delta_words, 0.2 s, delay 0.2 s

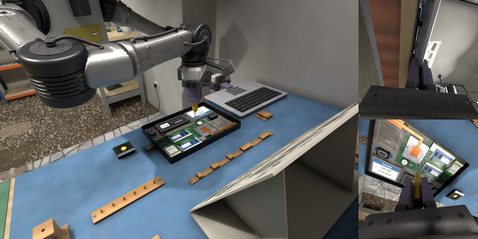R 32 265 545, 0 100 0, -28 0 -96, 16. L 220 394 876, 55 0 -83, 0 -100 0, 5. Base. Camera 406, -4 54 84, 100 7 0

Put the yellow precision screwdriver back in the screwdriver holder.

R left 12 up 24 near 12 cw 1 close 16 L right 0 tipaway 0 close 5 B500500500
